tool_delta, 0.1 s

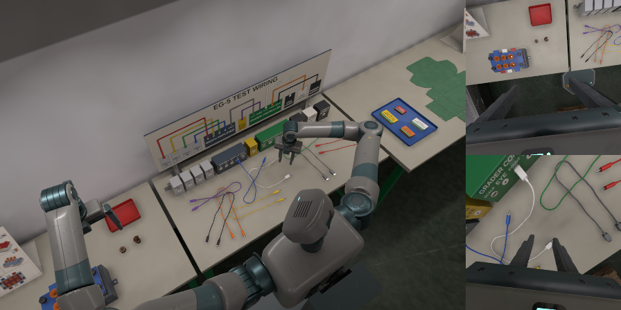R 224 1420 952, 0 100 1, 95 0 -32, 46. L -464 971 375, 0 100 0, 85 0 53, 128. Base. Camera 1513, -3 82 57, 100 4 0

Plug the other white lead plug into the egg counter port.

R455516515499499550502 L499500500 B500500500
